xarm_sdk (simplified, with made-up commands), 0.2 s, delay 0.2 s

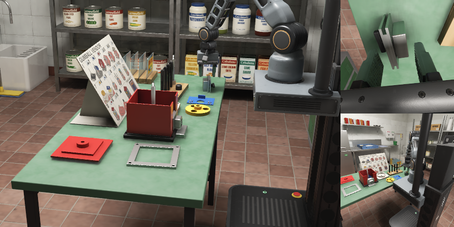R 391 -227 82, 0 0 -100, 99 14 0, 51. Base. Camera 254 1904 718, 13 -92 -37, -99 -15 2
arm.set_servo_cartesian([391.2, -227.4, 82.0, -179.8, -0.2, 98.2])
arm.set_gripper_position(463)
base.move(0.0, 0.0, 0.0)

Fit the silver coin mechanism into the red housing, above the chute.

arm.set_servo_cartesian([391.9, -227.7, 54.6, -179.9, -0.2, 98.2])
